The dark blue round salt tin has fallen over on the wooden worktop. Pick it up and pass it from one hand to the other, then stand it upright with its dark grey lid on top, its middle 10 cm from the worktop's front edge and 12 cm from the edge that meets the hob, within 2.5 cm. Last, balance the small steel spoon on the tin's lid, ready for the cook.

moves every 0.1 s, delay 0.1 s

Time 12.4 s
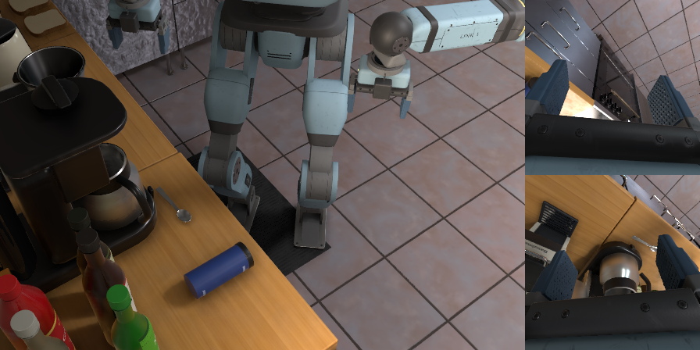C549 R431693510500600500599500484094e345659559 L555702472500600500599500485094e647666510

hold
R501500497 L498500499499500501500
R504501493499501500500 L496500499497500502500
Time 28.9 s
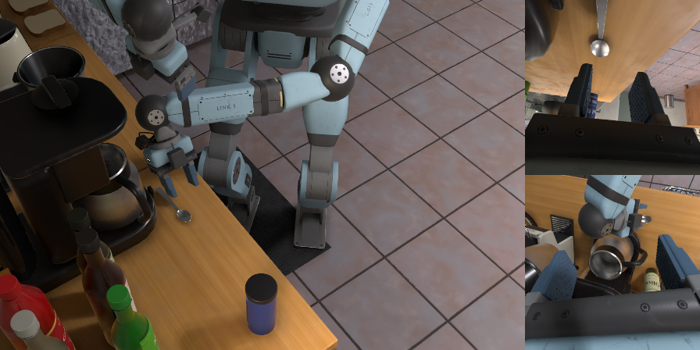C549 R453672459499594534580521444094e391631521 L452749458527590466577501564045e534711507

L494504506502498501500
L497501502
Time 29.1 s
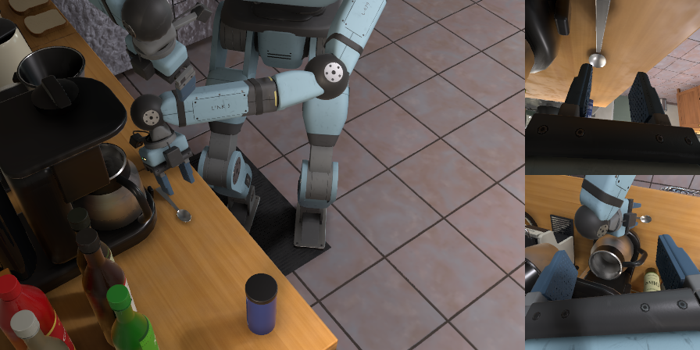C549 R453672459499594534580521444094e391631521 L451750459527591468576500565045e532711508

hold
hold
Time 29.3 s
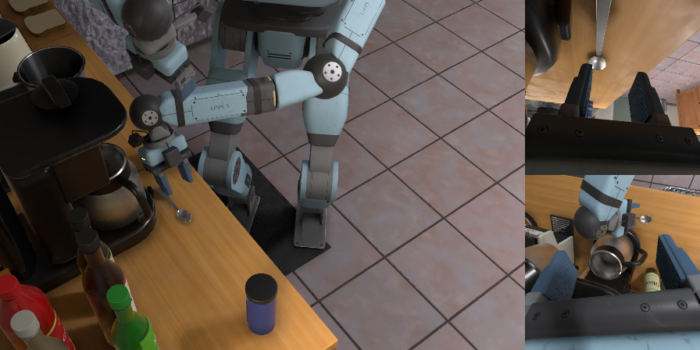C549 R453672459499594534580521444094e390631521 L450750459527591468576500565045e532711508

hold
L502505497
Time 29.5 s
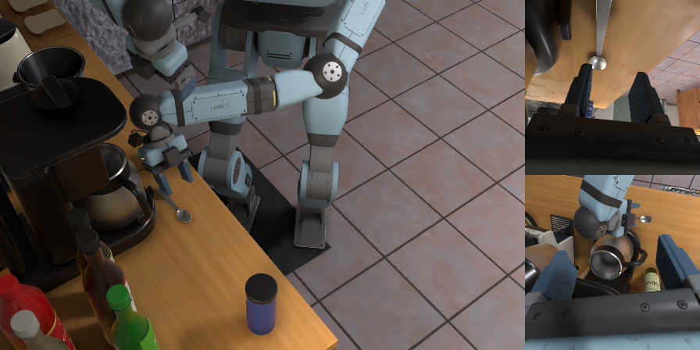C549 R453672459499594534580521444094e390631521 L450750459527591468576500565045e532711508

L503511494
L503516492
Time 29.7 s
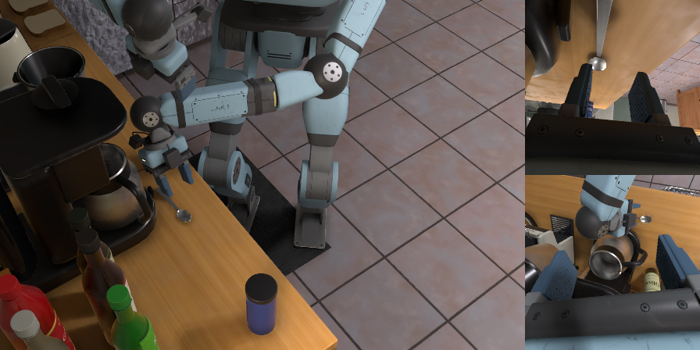C549 R453672459499594533580521444094e391631521 L451752458527591468576500565045e532711508

L502519492
L502519495
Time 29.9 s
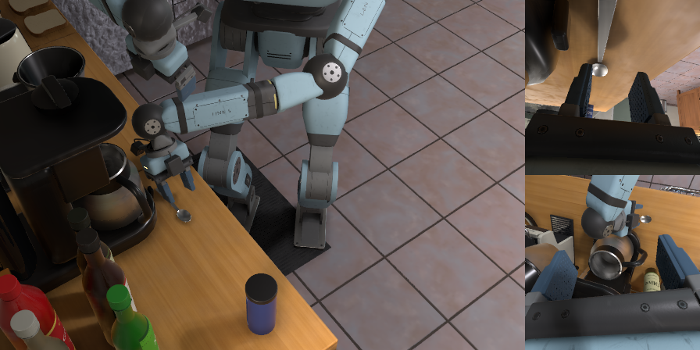C549 R453672459499594534580521444094e391631521 L452756456527591468576500565045e532712509

L501515498
L500510500
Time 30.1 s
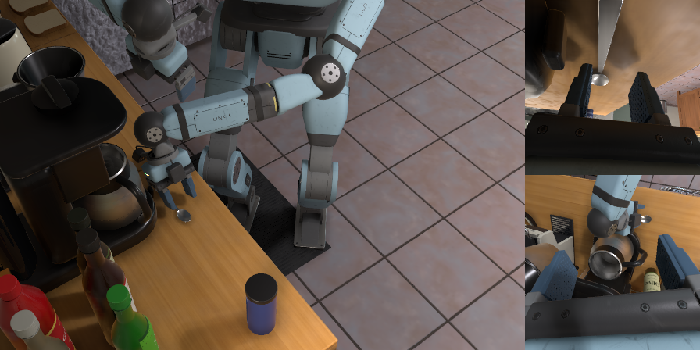C549 R453672459499594534580521444094e391631521 L452760455527591468576500565045e531713510

L499506500
hold
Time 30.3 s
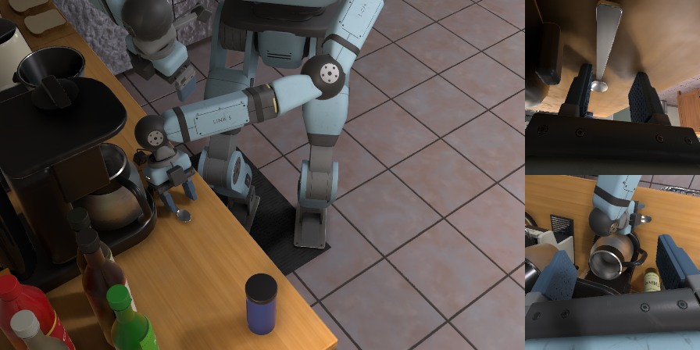C549 R453672459499594533580521444094e391631521 L452761455527591468576500565045e531713510

hold
hold
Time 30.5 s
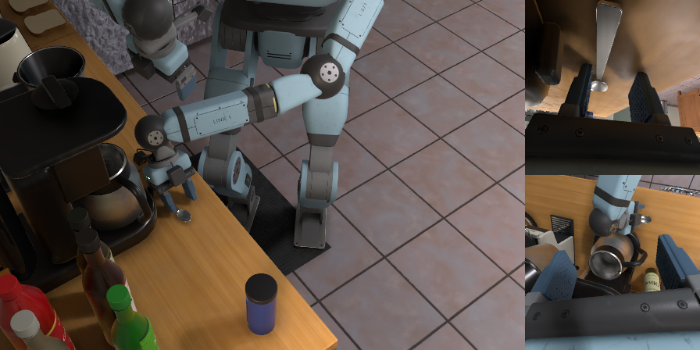C549 R453672459499594533580521444094e391631521 L452761455527591468576500565045e531713510

L500503500500500500460
L500503500500500500460
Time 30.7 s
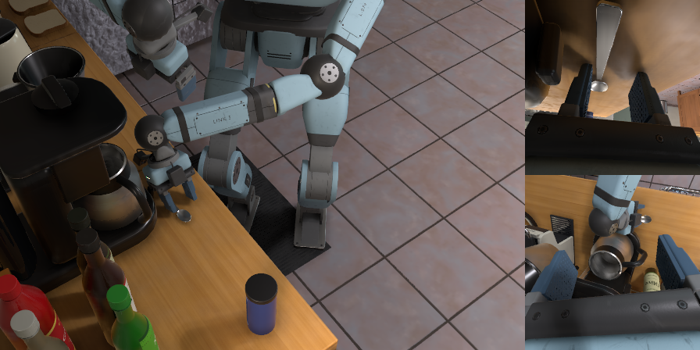C549 R453672459499594533580521444094e391631521 L452761455527591468576500565045e531713510

L500503500500500500460
L500503500500500500461
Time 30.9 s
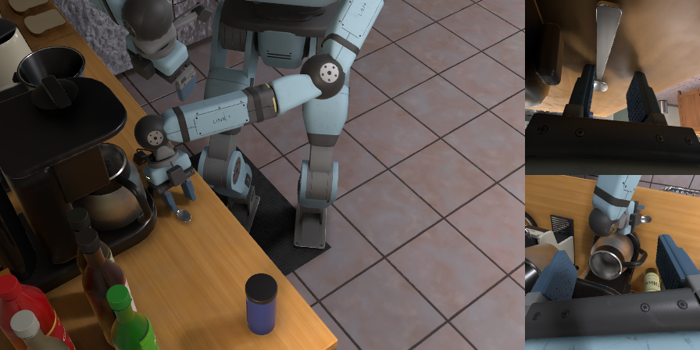C549 R453672459499594533580521444094e390631521 L452761456527591468576500565018e531713510

hold
hold
